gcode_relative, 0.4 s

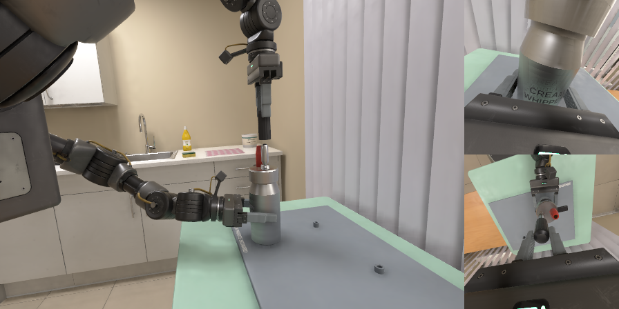R 526 -288 349, 0 0 -100, 75 66 0, 29. L 545 -282 91, 55 -83 -12, -84 -55 0, 79. Base. Camera 12 -521 339, 83 53 -16, 53 -84 -6

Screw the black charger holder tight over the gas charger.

T1 G91 G1 X-0.8 Y1.1 Z-5.0 A0.0 B0.0 C0.0 S0.4
T2 G91 G1 X0.0 Y0.0 Z0.0 A0.0 B0.0 C0.0 S69.3
